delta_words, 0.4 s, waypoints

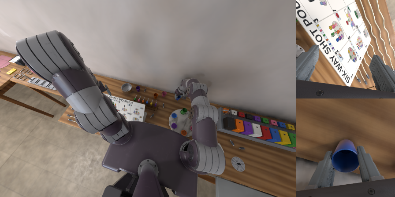R 305 866 503, 0 100 0, -97 0 -23, 43. L -309 580 334, -1 100 0, -82 -1 -57, 94. Base. Camera 911, 0 87 49, 100 0 0

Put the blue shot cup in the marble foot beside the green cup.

R left 8 up 34 near 24 close 10 L right 0 tipaway 0 B500500500
